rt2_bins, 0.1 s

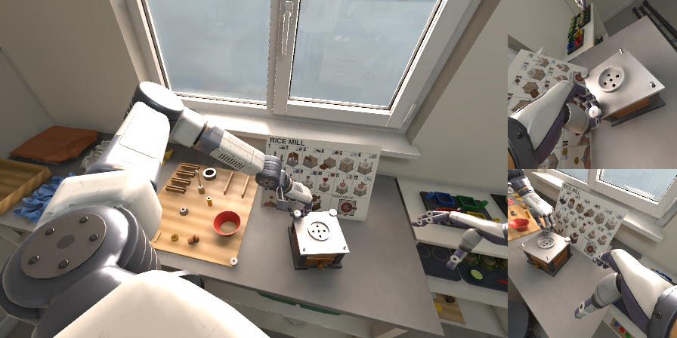R 633 -101 223, -35 26 -90, 61 79 0, 96, tips 15 -12 123, 21 106 124, 4 106 125, -13 107 122, -28 104 102. L 531 242 129, 0 0 -100, -76 65 0, 18, tips 15 -31 124, 24 -64 126, 6 -63 125, -10 -42 57, -22 -42 51. Base. Camera 111 57 753, 53 49 -69, 68 -74 0

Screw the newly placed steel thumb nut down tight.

0 128 128 128 128 128 128 0 128 128 128 128 128 128 128 128 128 128 128 128 128 128 128 128 129 128 128 128 118 248 128 130 128 128 128 128 128 128 128 128 128 128 128 128 128 128 128 128
